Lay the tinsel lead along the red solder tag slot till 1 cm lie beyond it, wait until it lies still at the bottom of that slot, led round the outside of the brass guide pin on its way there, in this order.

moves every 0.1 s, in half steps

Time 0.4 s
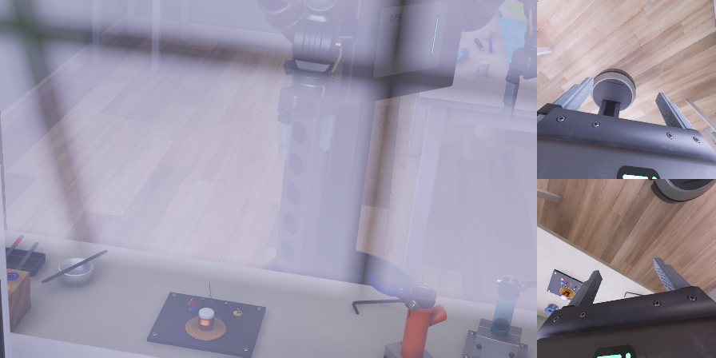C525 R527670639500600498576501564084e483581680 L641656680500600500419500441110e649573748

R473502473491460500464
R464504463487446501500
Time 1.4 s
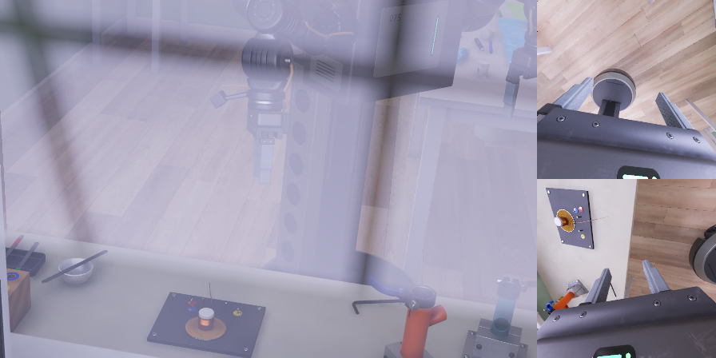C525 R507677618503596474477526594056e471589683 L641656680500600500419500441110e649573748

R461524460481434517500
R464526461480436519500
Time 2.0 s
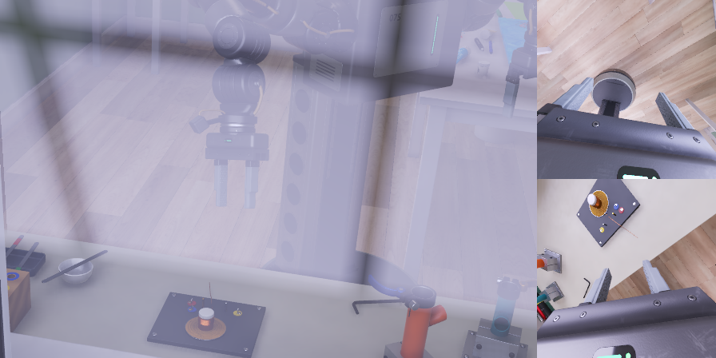C525 R496686607504591458419528552056e465595684 L641656680500600500419500441110e649573748

R470536467478438529500
R471538469479438531500
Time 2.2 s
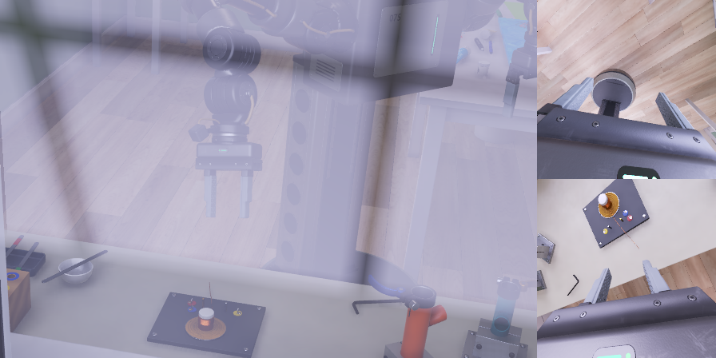C525 R493689603505588452407522531056e464597684 L641656680500600500419500441110e649573748

R474538470479440533500
R477536473481444532500
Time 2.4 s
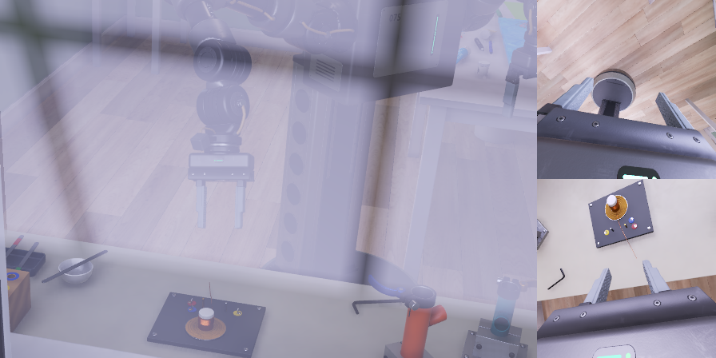C525 R490693600505585448401512510056e463600684 L641656680500600500419500441110e649573748

R482534479482452529500
R485532485487468521500
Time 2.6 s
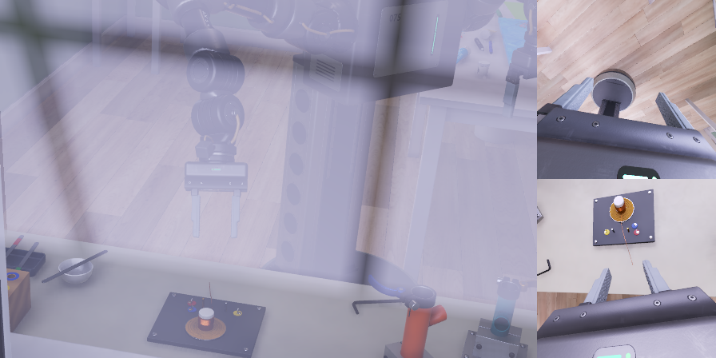C525 R489697598505583444400503494056e462602683 L641656680500600500419500441110e649573748

R486532488493484509500
R491526493
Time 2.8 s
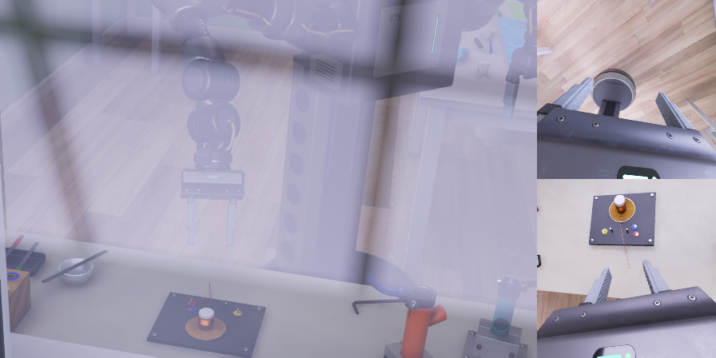C525 R487700597506582443400500490056e462605682 L641656680500600500419500441110e649573748

R497516497
R500506500
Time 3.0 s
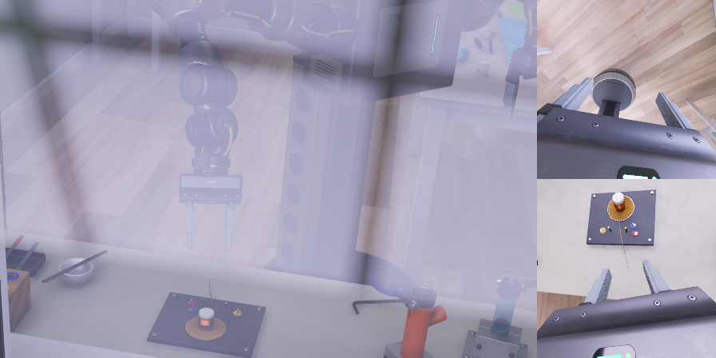C525 R487701597506582443401500490056e461606682 L641656680500600500419500441110e649573748

hold
hold
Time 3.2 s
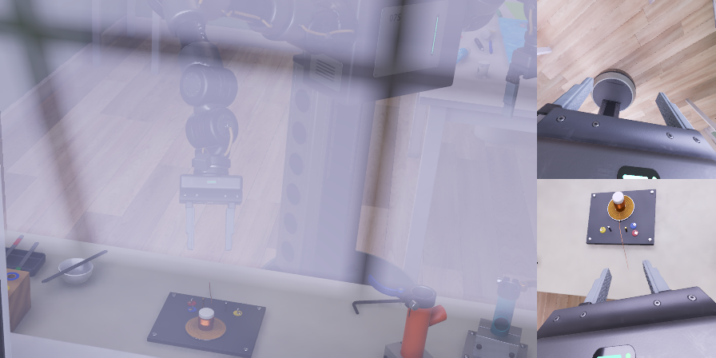C525 R487701597506582443400500490056e461607682 L641656680500600500419500441110e649573748

hold
R502508495504500500464
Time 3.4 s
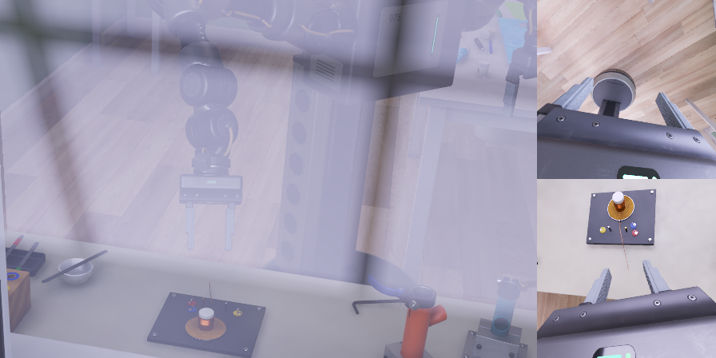C525 R487702597506582443400500490056e461607682 L641656680500600500419500441110e649573748

R503520488510500502500
R505532482514498503500
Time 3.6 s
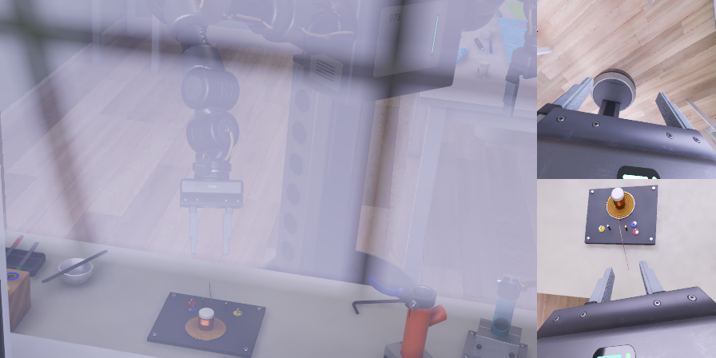C525 R488704595505584446401500490037e462609680 L641656680500600500419500441110e649573748

R505538481514498503500
R504542483516500502500e522536464
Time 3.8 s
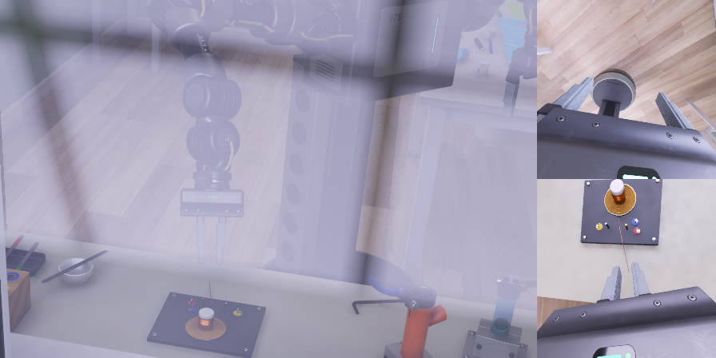C525 R488708593505587451401500489020e463613677 L641656680500600500419500441110e649573748

R503542486516500502500
R503536488512500502500
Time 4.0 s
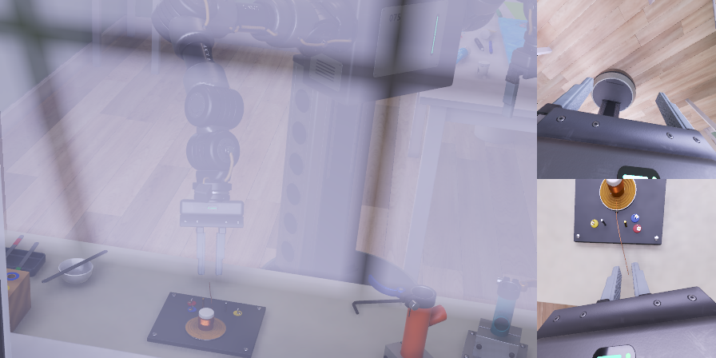C525 R488712592505590456401500489020e466616673 L641656680500600500419500441110e649573748

R503528492507500501500
R502522495
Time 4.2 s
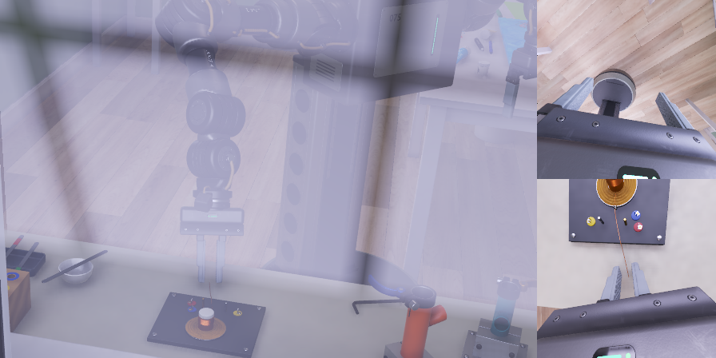C525 R488715591504591458401500489020e468617671 L641656680500600500419500441110e649573748

R501518497
hold
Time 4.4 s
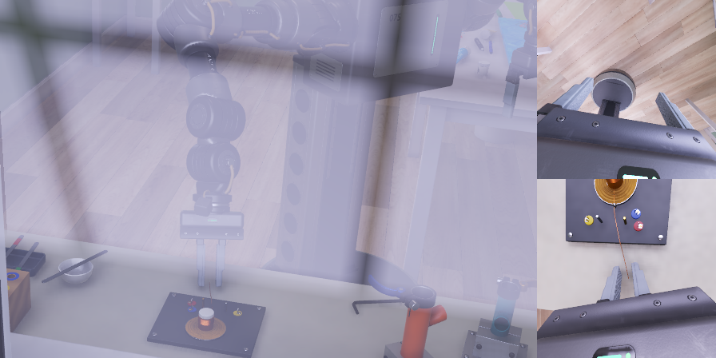C525 R488716591504591458401500489019e469618670 L641656680500600500419500441110e649573748

hold
R500504500
hold
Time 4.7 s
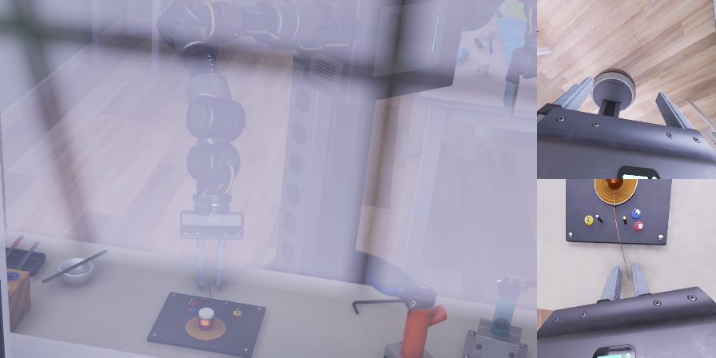C525 R488716591504591458401500489019e469618670 L641656680500600500419500441110e649573748

hold
R500502500500500500497
R500500500
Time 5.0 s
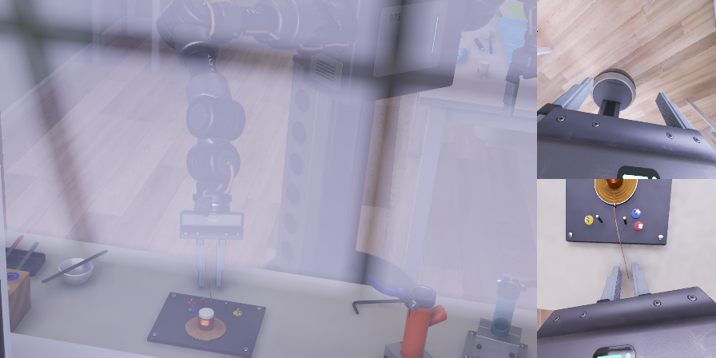C525 R488716591504591458401500489019e469618670 L641656680500600500419500441110e649573748

hold
R500500500500500500497
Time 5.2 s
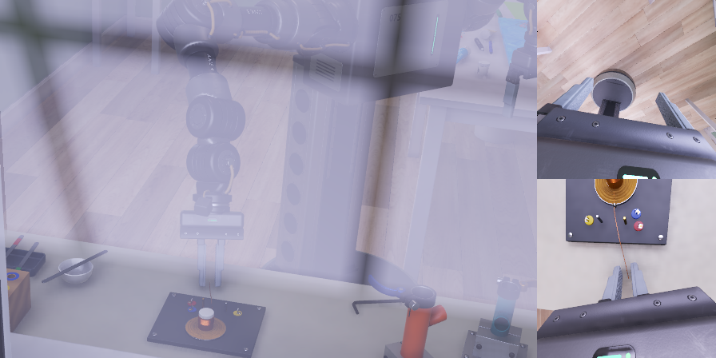C525 R488716591505591458401500489014e469618670 L641656680500600500419500441110e649573748

hold
R500500500500500500497
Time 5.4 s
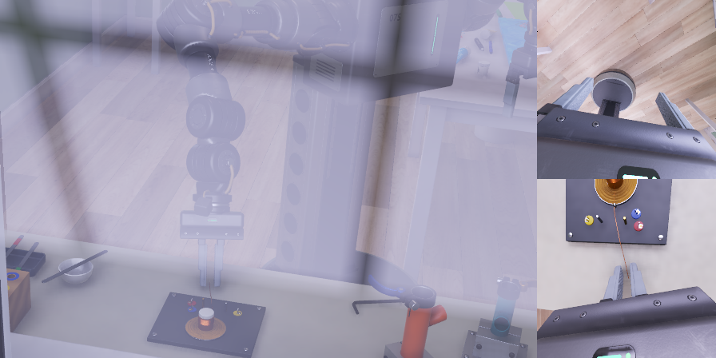C525 R488716591505591458401500489011e469618670 L641656680500600500419500441110e649573748

hold
R500500500500500500497
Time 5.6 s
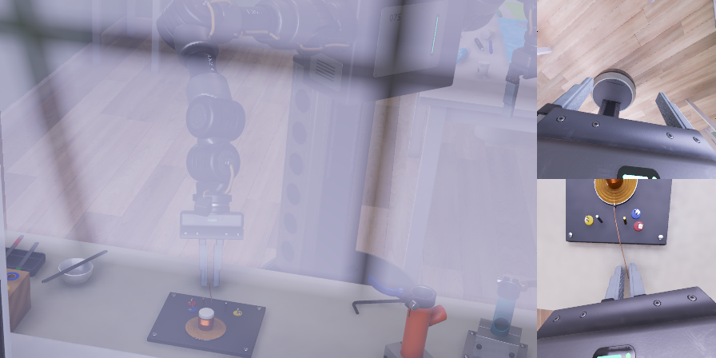C525 R488716591505591458401500489006e469618670 L641656680500600500419500441110e649573748

hold
R500500500500500500497
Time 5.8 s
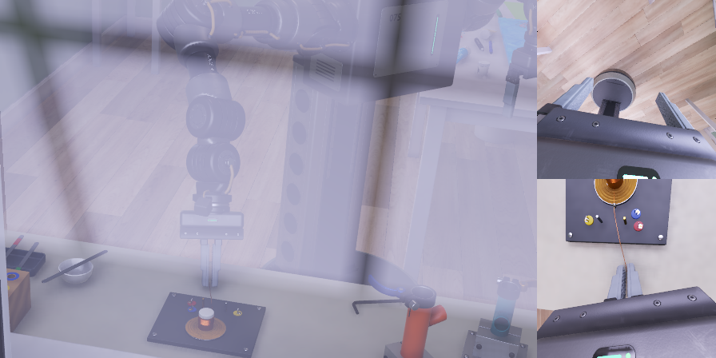C525 R488716591505591458401500489000e469618670 L641656680500600500419500441110e649573748

hold
hold
R500494500
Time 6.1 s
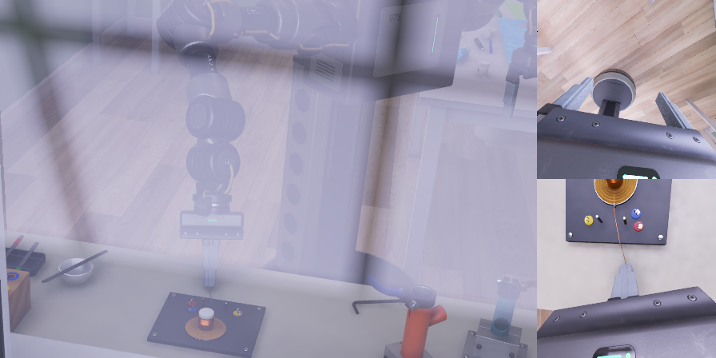C525 R488716591505591458401500489000e469618670 L641656680500600500419500441110e649573748

R498488501500498500500
R491482500500494500500
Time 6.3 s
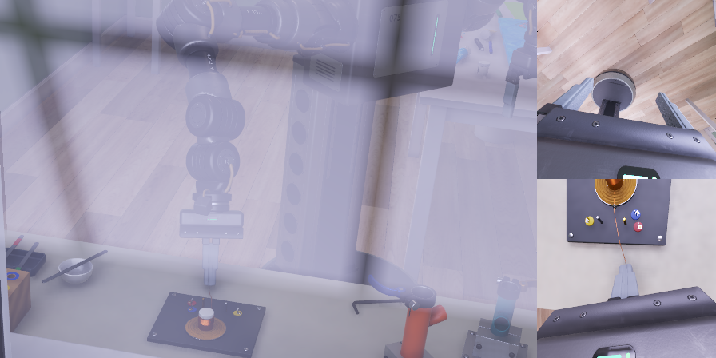C525 R488715591505591458401500489000e468618670 L641656680500600500419500441110e649573748

R484480498500492500500
R481484497500492500500
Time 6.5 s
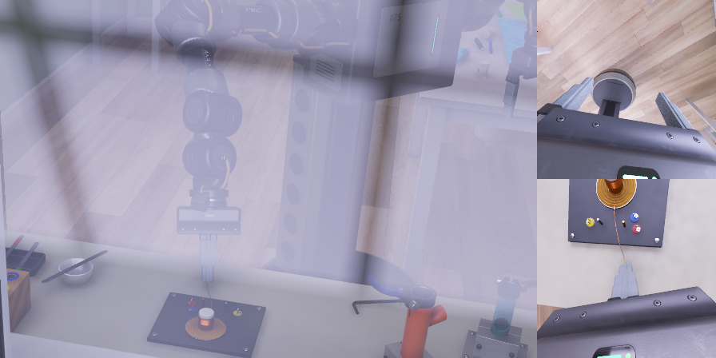C525 R487714591506591458401500486000e467617671 L641656680500600500419500441110e649573748

R483490496500494500500
R491494500500496500500
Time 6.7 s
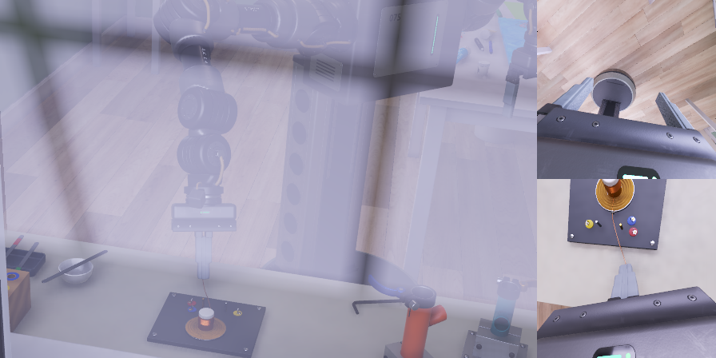C525 R485712591507591458401500484000e467617672 L641656680500600500419500441110e649573748

R496498500
hold
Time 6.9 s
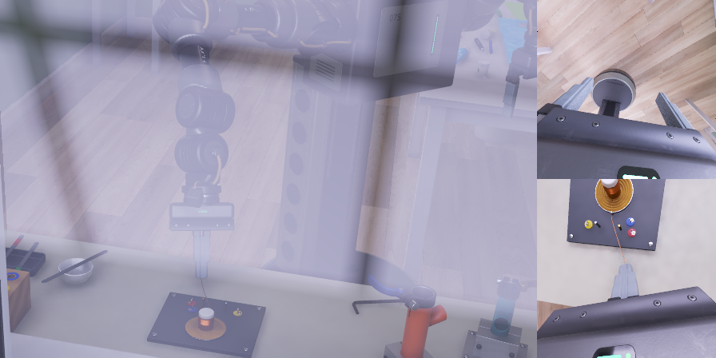C525 R484712591507591458401500483000e466617672 L641656680500600500419500441110e649573748

hold
hold
R493498499500496500500
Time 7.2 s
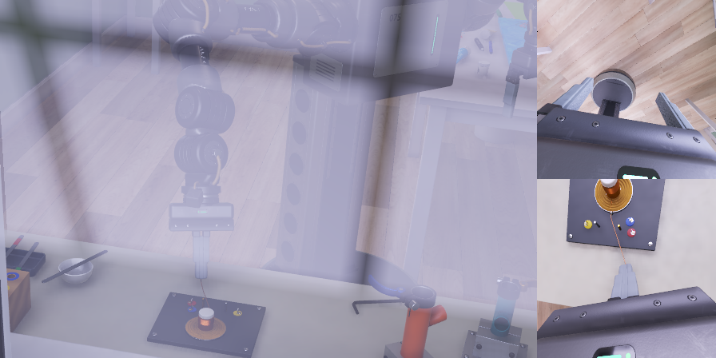C525 R484712590507591458401500483000e466617672 L641656680500600500419500441110e649573748

R485496496500492500500
R475496491500488500500
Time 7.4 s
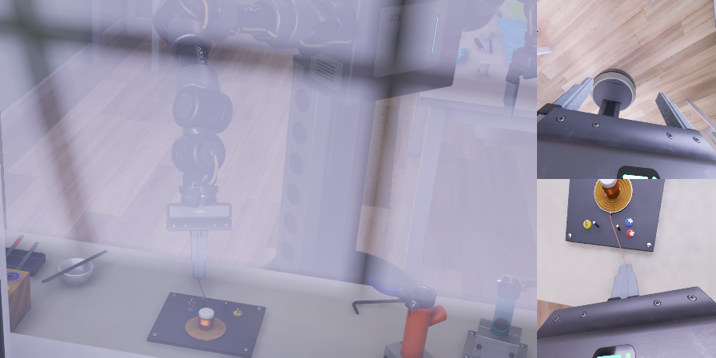C525 R483712590508591459402500481000e466617672 L641656680500600500419500441110e649573748

R470496487500486500500
R469494485500484500500
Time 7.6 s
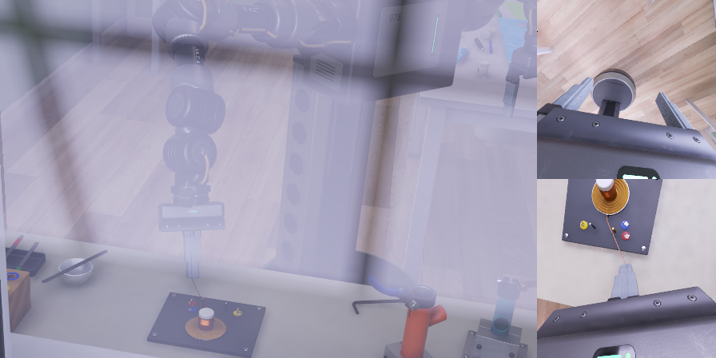C525 R480712589510591459403500476000e466617672 L641656680500600500419500441110e649573748

R471490482500482500500
R474486481500480500500
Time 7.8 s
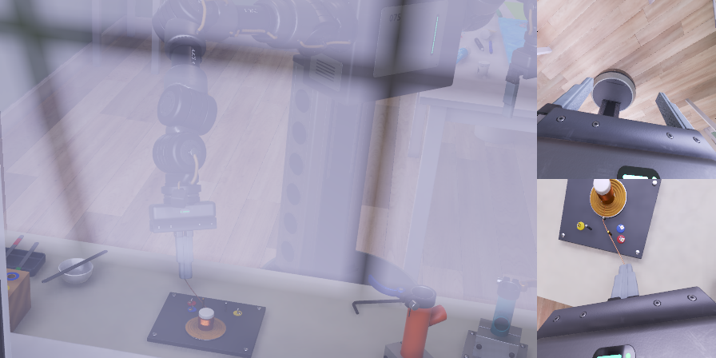C525 R477711587513591460405500470000e466618672 L641656680500600500419500441110e649573748

R478484479498480501500
R483482475498480501500
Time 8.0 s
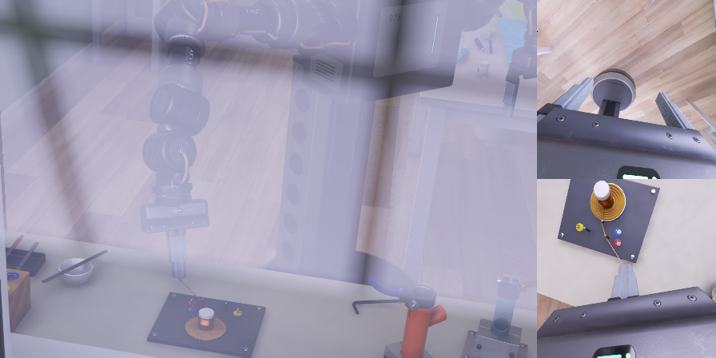C525 R475709585516591461407500463000e468618671 L641656680500600500419500441110e649573748

R484482472500480500500
R485484470500480500500
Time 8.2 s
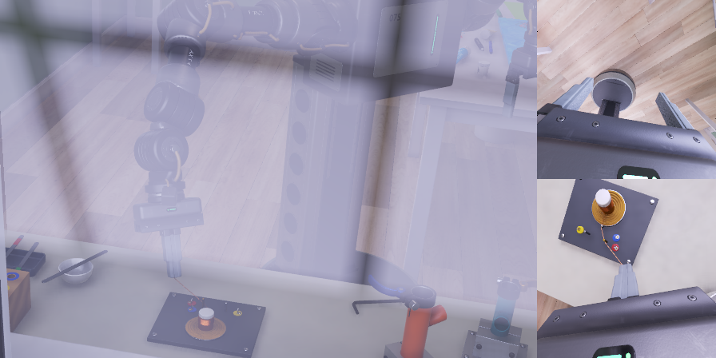C525 R473708582518591462410500457000e470618669 L641656680500600500419500441110e649573748

R485490471500480500500
R489494474500482500500
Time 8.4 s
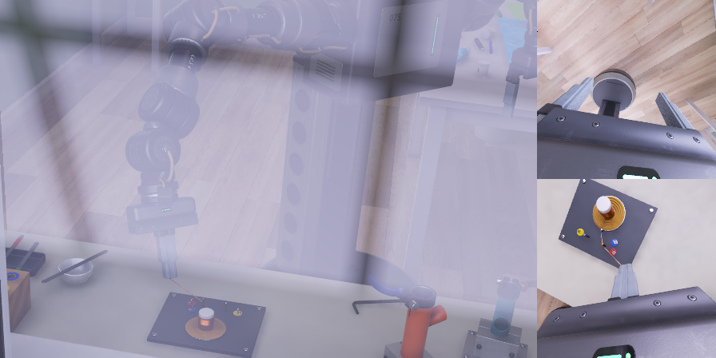C525 R471707580521591463413500451000e473620666 L641656680500600500419500441110e649573748

R493496479500486500500
R495498485498490501500
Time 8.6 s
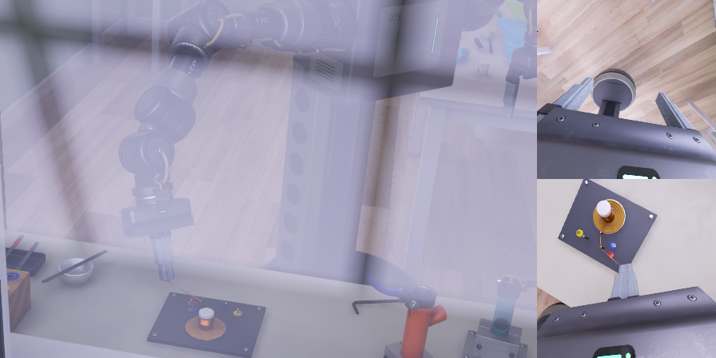C525 R471706577523591465416500446000e475622664 L641656680500600500419500441110e649573748

R496500491498494501500
R498500496
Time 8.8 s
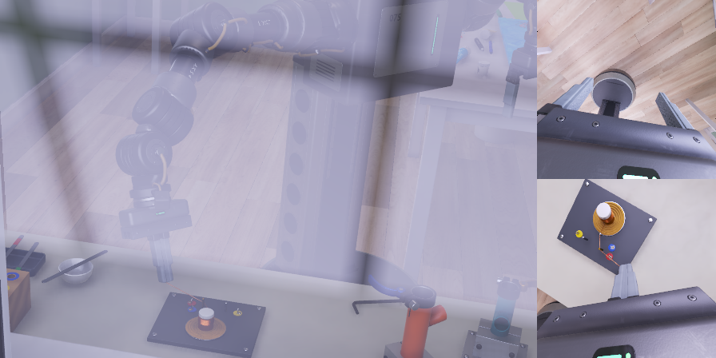C525 R470706576524591465417500444000e476623663 L641656680500600500419500441110e649573748

hold
hold
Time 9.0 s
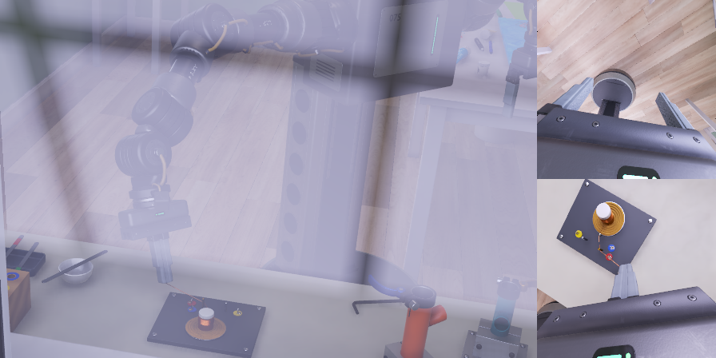C525 R470706576524591465417500444000e476623663 L641656680500600500419500441110e649573748

R500498500500500500500
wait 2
R499502503
R497506503
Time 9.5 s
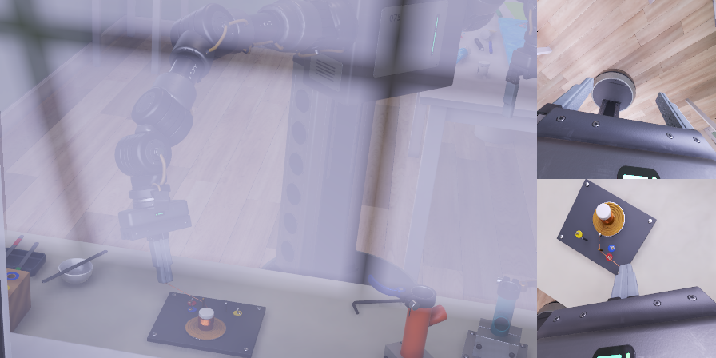C525 R470706576524591465417500444000e476623663 L641656680500600500419500441110e649573748

R497512503
R496516502
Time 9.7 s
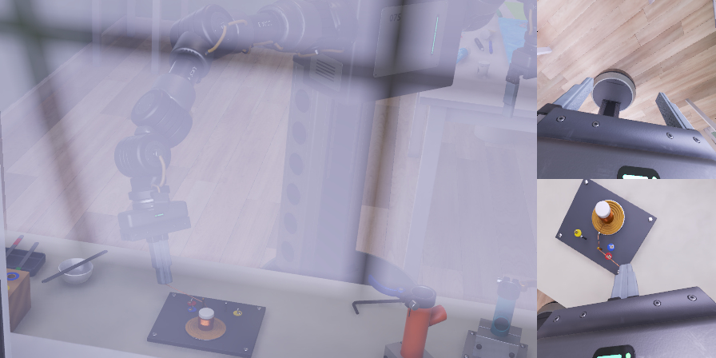C525 R470707576524591465417500444000e476624663 L641656680500600500419500441110e649573748

R496520502
R496520502
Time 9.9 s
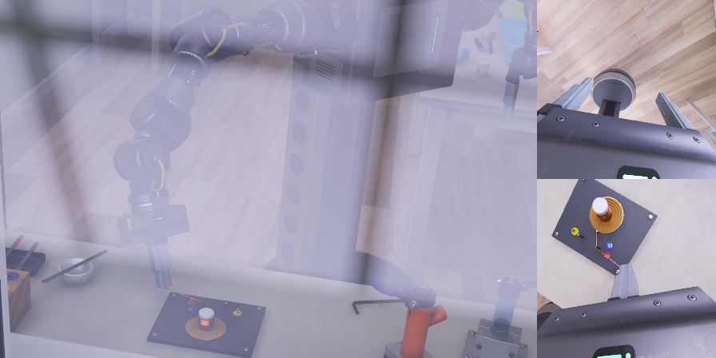C525 R470710576524591465417500444000e476625662 L641656680500600500419500441110e649573748

R498518501
R498516501
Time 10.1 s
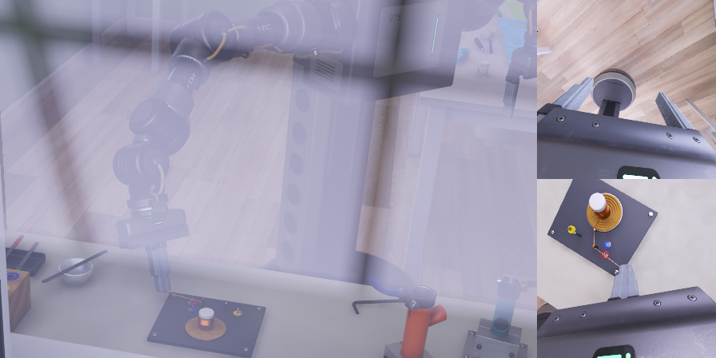C525 R469712576524591465417500444000e476627662 L641656680500600500419500441110e649573748

R500514500
R503510501
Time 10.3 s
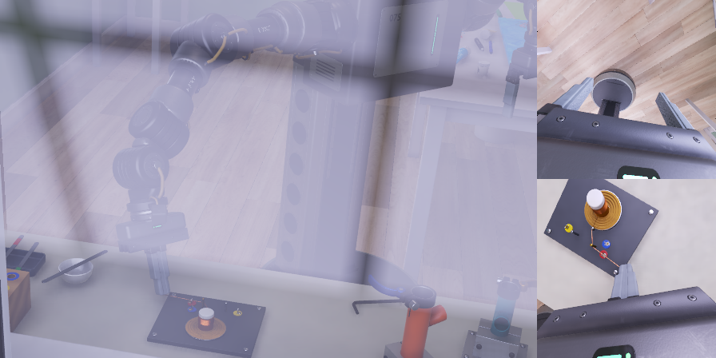C525 R469713576524591465417500444000e476628662 L641656680500600500419500441110e649573748

hold
R501502502
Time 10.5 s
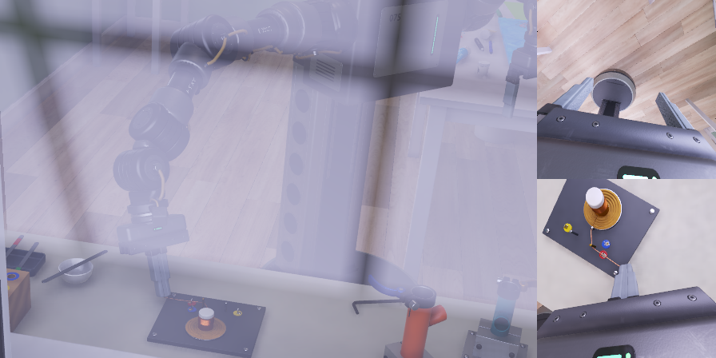C525 R470714576524591465417500444000e476628662 L641656680500600500419500441110e649573748

hold
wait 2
R500498500500500500526
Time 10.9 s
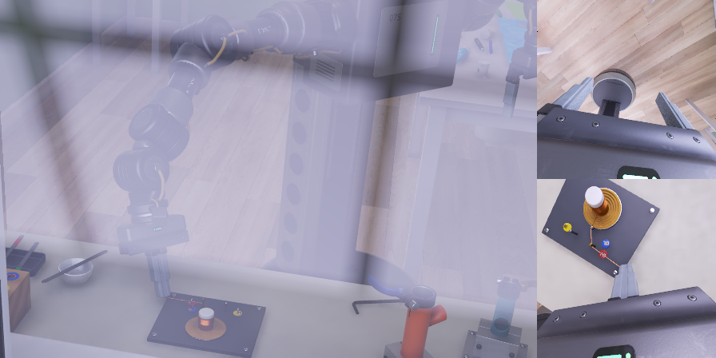C525 R470714577524591465417500444000e476628662 L641656680500600500419500441110e649573748

hold
hold
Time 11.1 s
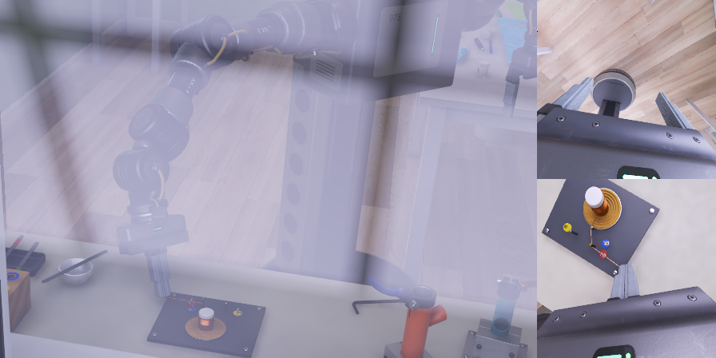C525 R469714576524591465417500444006e476628662 L641656680500600500419500441110e649573748

hold
hold
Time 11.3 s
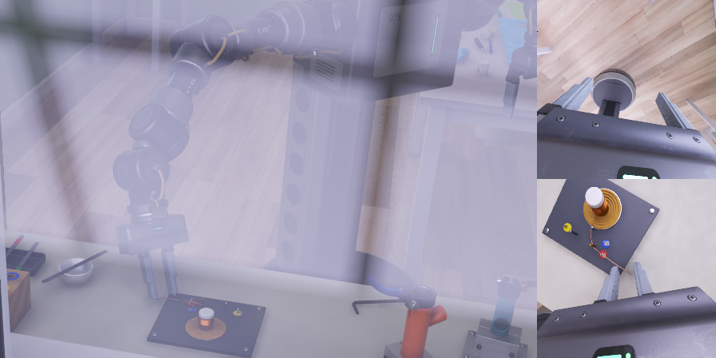C525 R469714576524591465417500444026e476628662 L641656680500600500419500441110e649573748

hold
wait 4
R501496502
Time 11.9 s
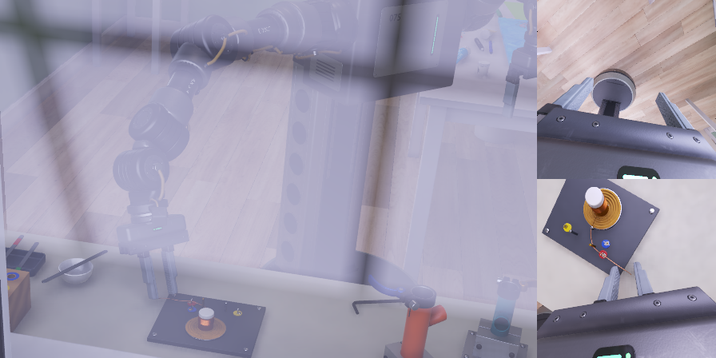C525 R469714576524591465417500444026e476628662 L641656680500600500419500441110e649573748

R499486503
R496472506
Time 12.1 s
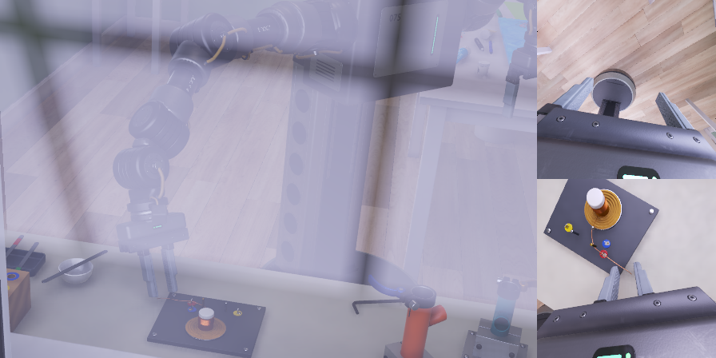C525 R469712577524591465417500444026e476627662 L641656680500600500419500441110e649573748

R492452512
R487434521
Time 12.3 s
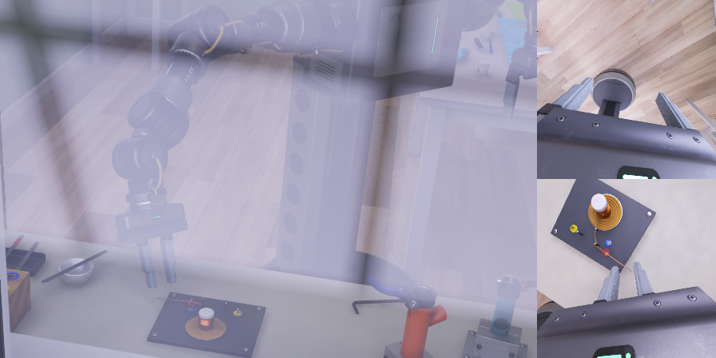C525 R468707578524591465417500444026e475624664 L641656680500600500419500441110e649573748

R480420530
R476420534
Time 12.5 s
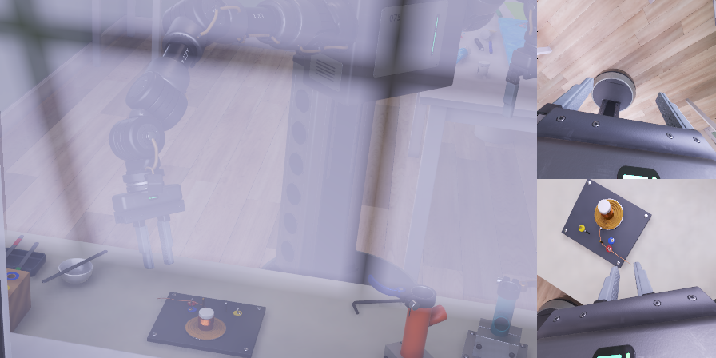C525 R466699581524590464417500444026e472618667 L641656680500600500419500441110e649573748

R476430534
R480446530
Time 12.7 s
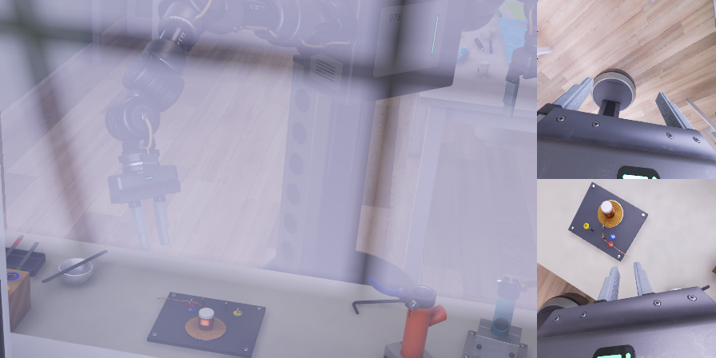C525 R464693584524590464417500444026e469613671 L641656680500600500419500441110e649573748

R485464522
R491478515
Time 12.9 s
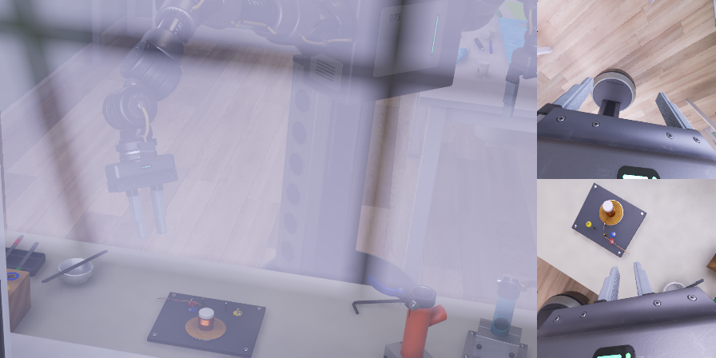C525 R463690586524590464417500444026e468610673 L641656680500600500419500441110e649573748

hold
hold
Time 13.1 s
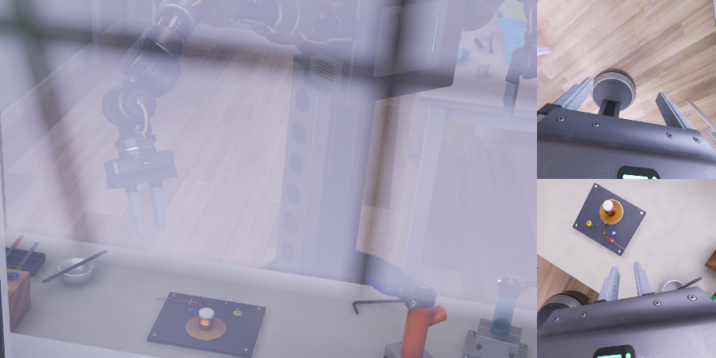C525 R462689587524591465417500444026e467609674 L641656680500600500419500441110e649573748

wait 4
R502498499
hold
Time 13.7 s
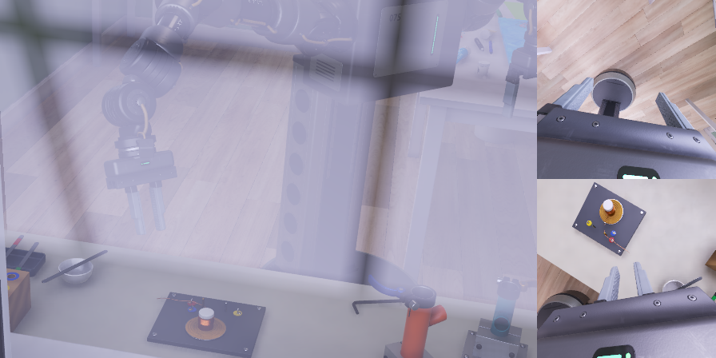C525 R462689587524591465417500444026e467609674 L641656680500600500419500441110e649573748

R502498499
hold
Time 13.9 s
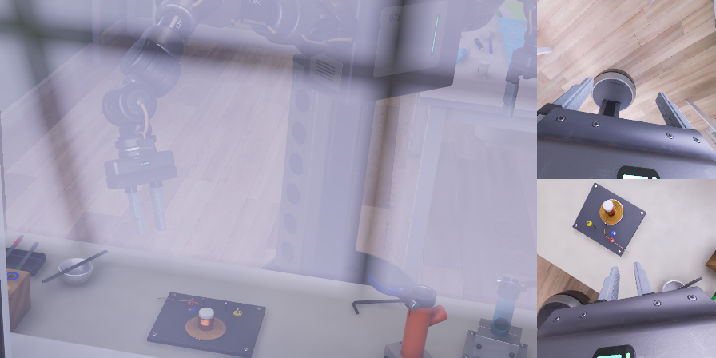C525 R463689587524591465417500444026e468609674 L641656680500600500419500441110e649573748

hold
hold
